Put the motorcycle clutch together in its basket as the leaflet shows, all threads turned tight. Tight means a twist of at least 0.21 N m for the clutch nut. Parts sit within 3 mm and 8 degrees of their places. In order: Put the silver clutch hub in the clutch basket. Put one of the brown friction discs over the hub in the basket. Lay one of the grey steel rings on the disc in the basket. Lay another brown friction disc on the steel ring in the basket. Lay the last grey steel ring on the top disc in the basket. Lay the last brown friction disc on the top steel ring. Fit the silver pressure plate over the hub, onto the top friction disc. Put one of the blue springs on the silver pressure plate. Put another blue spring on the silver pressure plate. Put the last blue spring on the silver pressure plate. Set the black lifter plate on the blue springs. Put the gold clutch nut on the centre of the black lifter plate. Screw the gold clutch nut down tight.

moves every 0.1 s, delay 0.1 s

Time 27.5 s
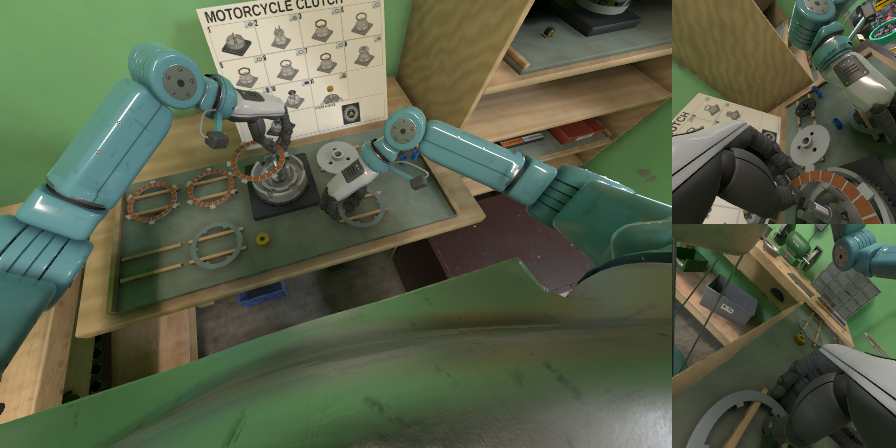C563 R504626325493600498406493465021t515529625i524565625m506565626e590582303 L471599349505600505426507433004t515464624i524445625m506445626e412572275

L505526506
L500531501
L500527500501500500500
L500517500
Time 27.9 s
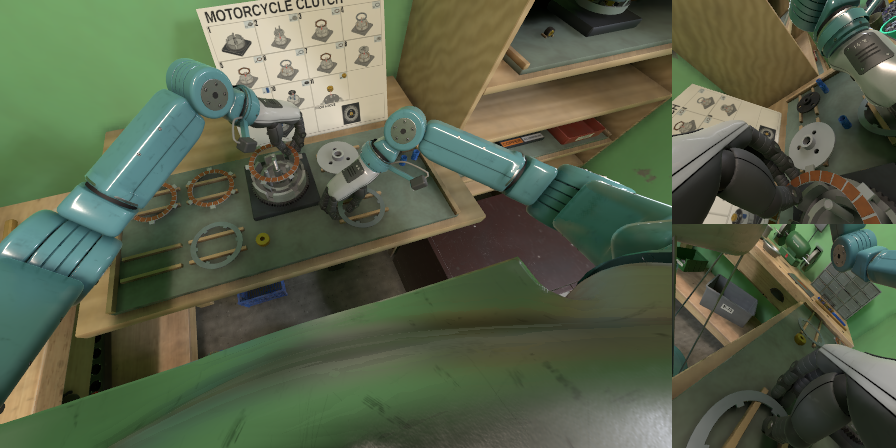C563 R504626325493600498406493465021t515529625i524565625m506565626e590582303 L475608353505600504428507431004t515464624i524445625m506445626e417574276

hold
hold
L500500500
Rt499499499
L500501500500499501500
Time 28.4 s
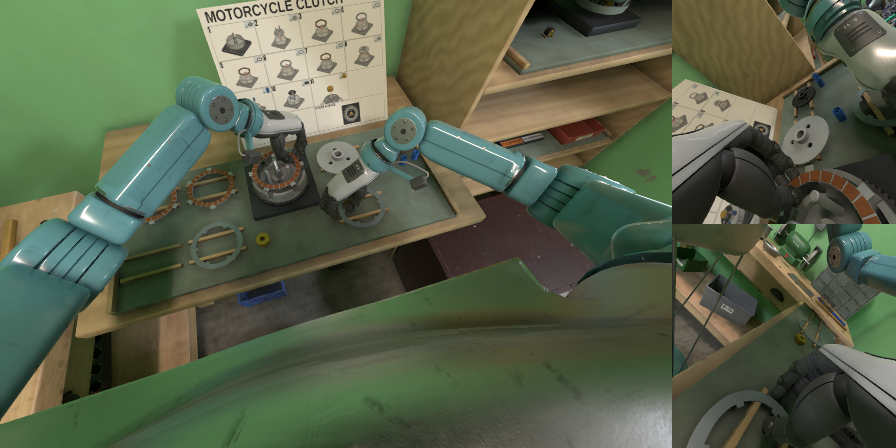C563 R504626325493600498406493465021t515529625i524565625m506565626e590582303 L475612353505600505428507431004t515464624i524445625m506445626e418576275

L500502500501496501500
L500502500501495501500
Rt499499500
L500500500500499500500
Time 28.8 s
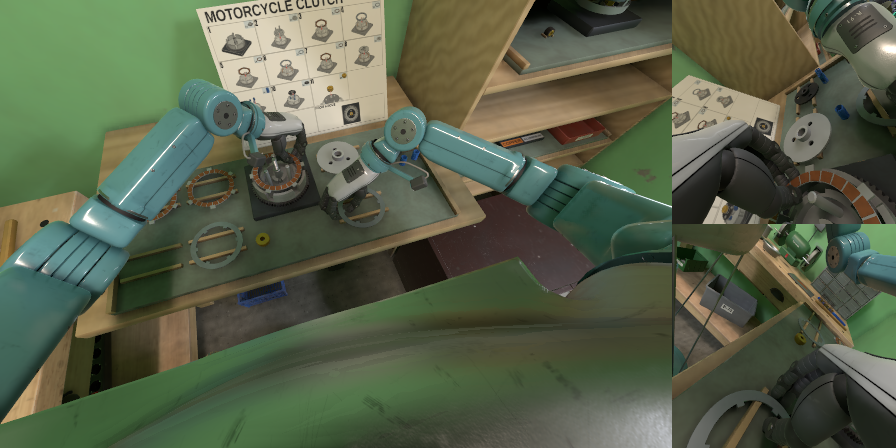C563 R504626325493600498406493465021t515529624i524565625m506565626e590582303 L475613353503600506431507428004t515464624i524445625m506445626e418577275

Rt499500501
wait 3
L499501500
hold
L499501500
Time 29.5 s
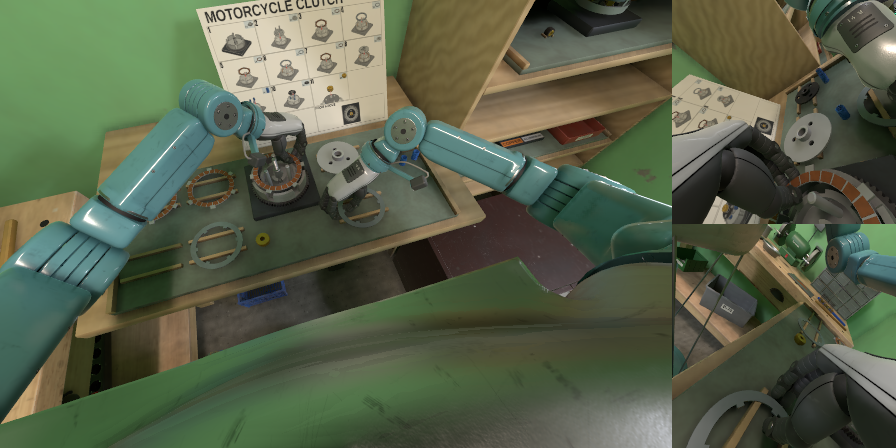C563 R504626325493600498406493465021t515529624i524565625m506565626e590582303 L475613353503600506432507427004t515464624i524445625m506445626e418577274

hold
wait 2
L500500500499499500500t501477491i498510496m499513493
Rt500503500i500498500m500497500 L501500500499499501500t501482494i498507497m499510495
Rt500505500i500496500m500495500 L501500501t500494498i499502499m499504498
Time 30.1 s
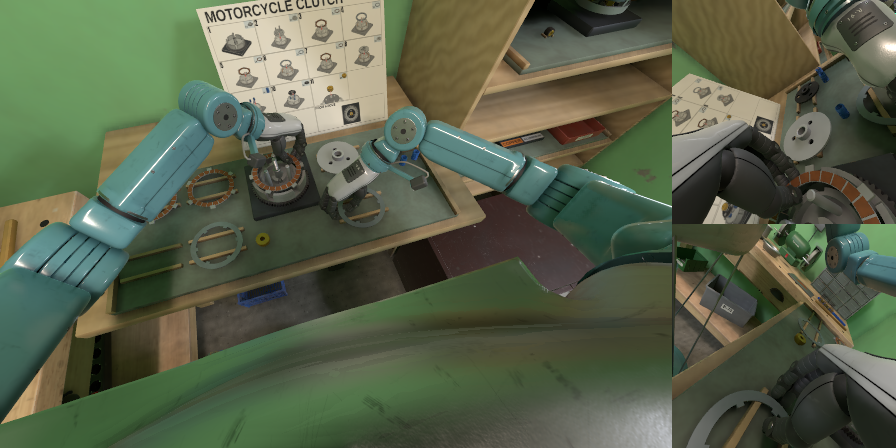C563 R504626325493600498406493465021t515529624i524565625m506565626e590582303 L475613353503600506432507427004t515464624i524445625m507445626e417577274

Ri500496500m500494500 Lt500501500i500499500m499499500
Rt500506500i500495500m500494500 Lt500501500i501498500m500498500
Rt500505500i500495500m500495500 Lt500501500i500498500m500498500
Rt500501499i500495500m500499499 Lt500501500i500497500m500497500
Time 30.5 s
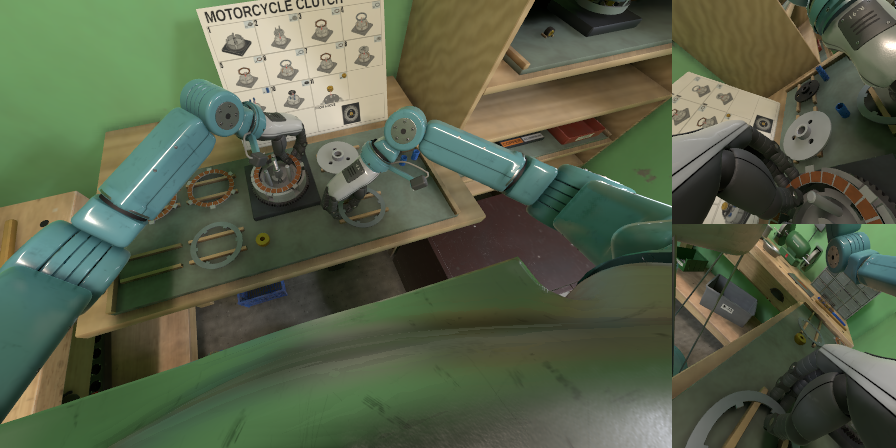C563 R504626325493600498406493465013t515533625i524561625m507560626e590582303 L475613353503600505432506427008t515466625i524444625m506444626e418577275

Rt501507498i499498499m500497498 Lt500504499i500495500m500494499
Rt502516494i498495497m499493496 L500500500
Rt503524491i498492496m499489495 Lt500502500
Rt503525490i498490496m499488495 Lt501500500
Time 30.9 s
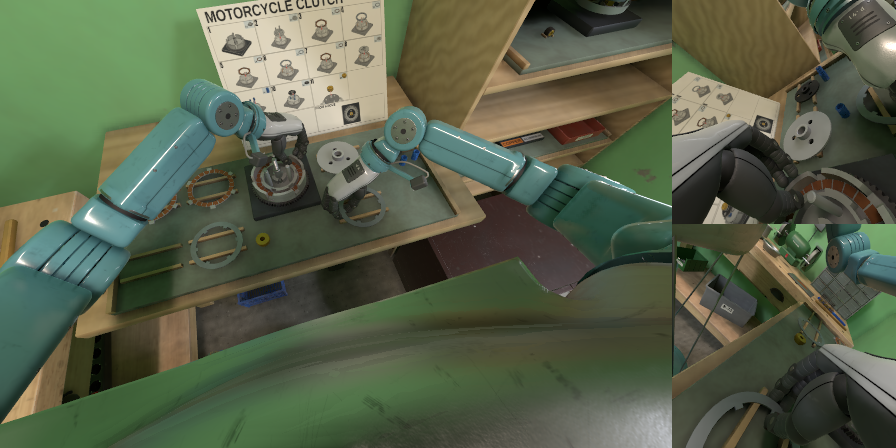C563 R504626325493600498406493465010t515534624i524559625m507558625e590582303 L475613353503600506432506427015t515469624i524439625m506439625e418577275

R500499500i498489496m499488494 L500499500
R500495500t502523491 L499491500
R500490500 L497482499i500499500e492491504
R500486500 L487478497501503501500
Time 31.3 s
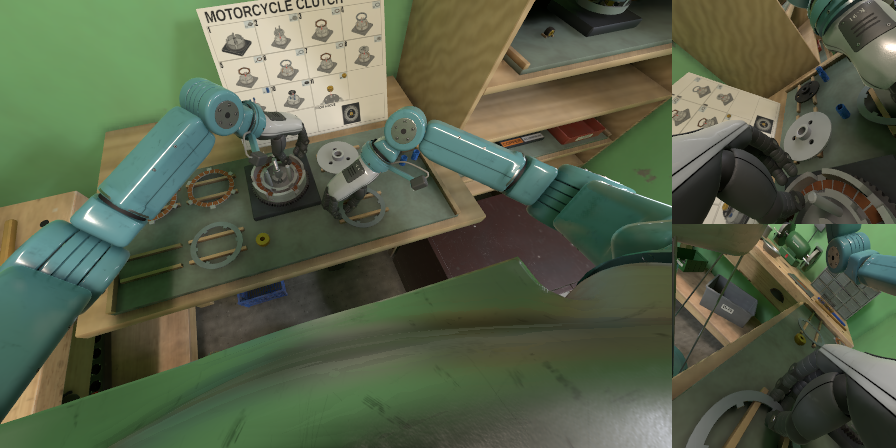C563 R504626325493600498406493465008t515535624i524559625m506558625e590582303 L475613353503600505432506427017t515469624i524438625m506437625e418576275

R500485500 L476480493502505502500
R500490500 L464481490504508503500
L455482488505509504500
L450485487505510505500
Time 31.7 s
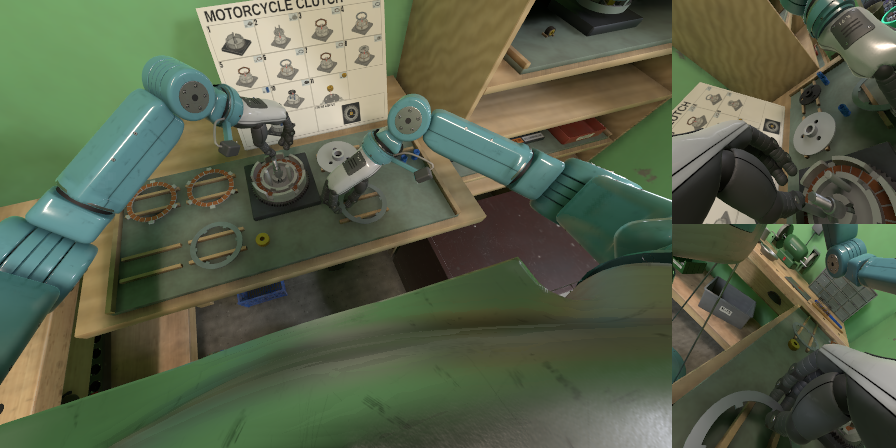C563 R504620325493600498406493465008t515535624i524559625m506558625e591580304 L468604351501600508429506430017t515469624i524437625m506437625e409572273

L449489487504511505500
L448494486504511505500
L448498486505511505500
L448503486505511505500
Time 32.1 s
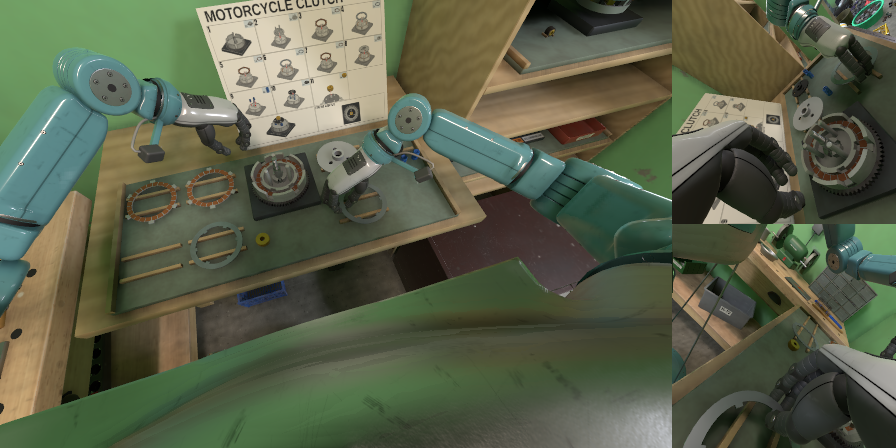C563 R504620325493600498406493465008t515535624i524559625m506558625e591580304 L444598345495599516417505444017t515469624i524437625m506437625e395569264

L449508486505511505500
L451517487505510505500
L454526488504509505500
L458531489504508504500
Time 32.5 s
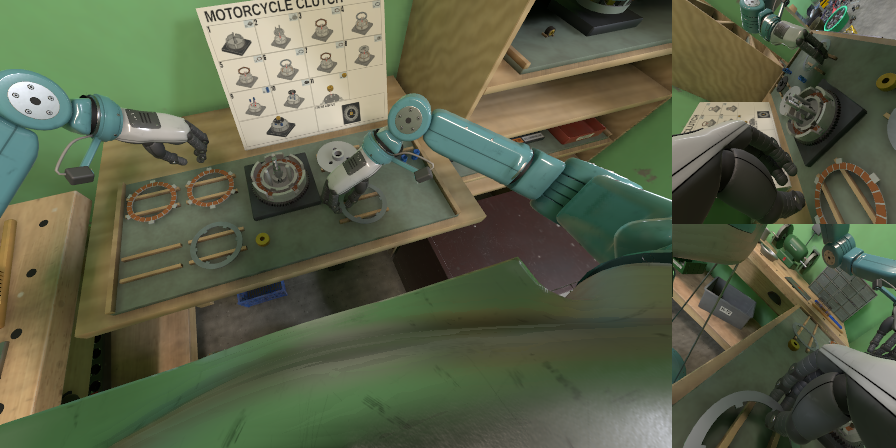C563 R504620325493600498406493465008t515535624i524559625m506558625e591580304 L423601340492596525409503458017t515469624i524437625m506437625e386568253

Rt501524490m500489495 L461533490503508504500
L468528492503507504500
L477521494502505503500
L488512496
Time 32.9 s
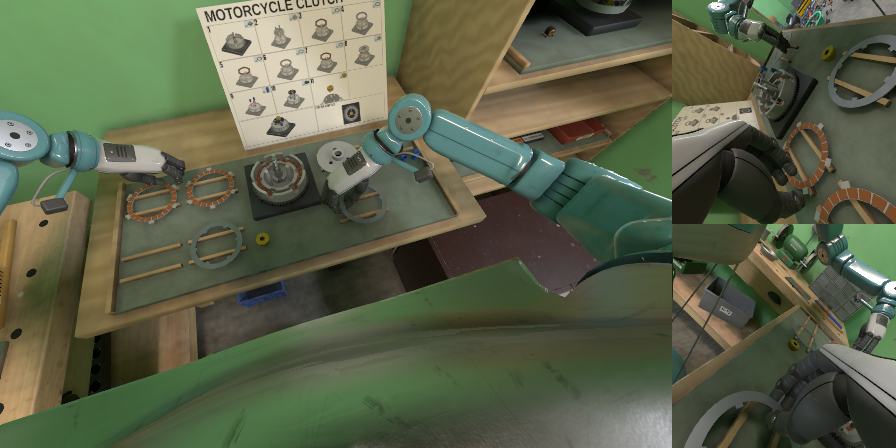C563 R504620325493600498406493465008t515535624i524559625m506558625e591580304 L407614336490595531405500468017t515469624i524437625m506437625e383571246

L495504498501501501500
hold
L500500500500500500500
hold
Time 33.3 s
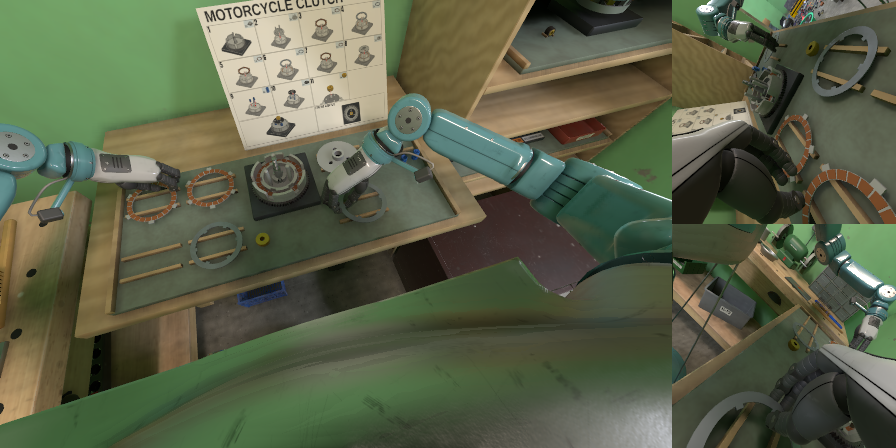C563 R504620325493600498406493465008t514535624i524559625m506558625e591580304 L403617335489594532404499471017t515469624i524437625m506437625e383571244

hold
hold
hold
L501499500
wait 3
R490493503 L499504501494500496500
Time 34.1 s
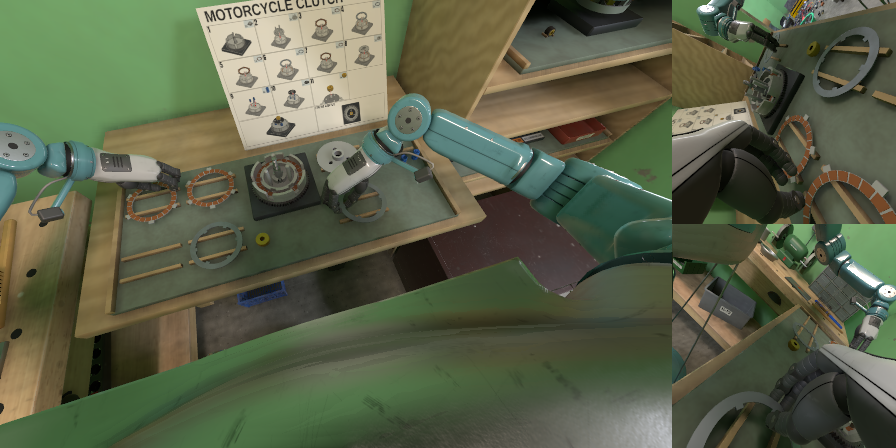C563 R504620325493600498406493465008t514535624i524559625m506558625e591580304 L404616335489594532404499471017t515469624i524437625m506437625e383571245

R479486507 L498508502489500493500
R467479511 L499510504486501491500
R461475513500501499500 L499511503486501490500
R457472514 L499510502486501490500
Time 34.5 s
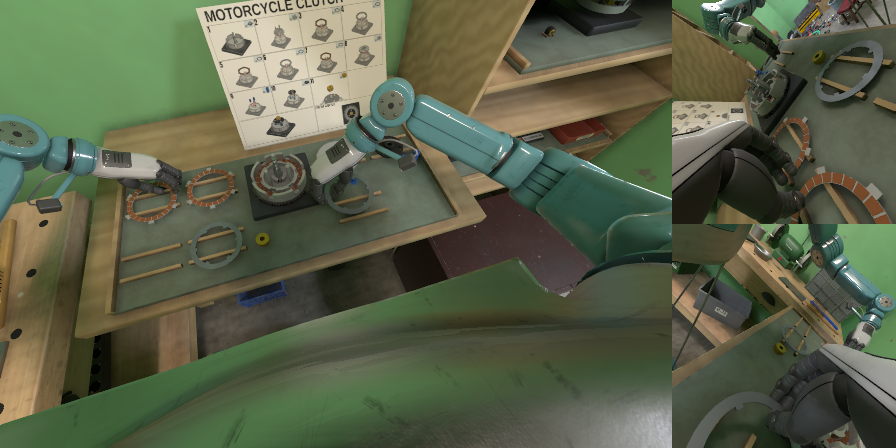C563 R494614328493600498406493465008t514535624i524559625m506558625e583580308 L404620335499598517404505471017t515469624i524437625m506437625e386571251

R456472514501501499500 L499511501487501492500
R456473515 L499511501492500495500
R455475515501501499500 L500512500
R453481515 L500508500
